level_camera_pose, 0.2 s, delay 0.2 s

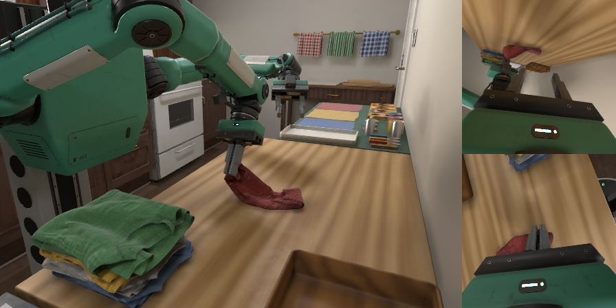R -2 275 702, -24 83 -50, -82 10 56, 4. L 176 184 935, -7 58 -81, 100 0 -9, 57. Base. Camera 352, 0 32 95, 100 1 0
R499569426476583450418510556004 L544546484493558419600500491057 B500500500

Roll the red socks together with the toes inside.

R496572430476583450432522570000
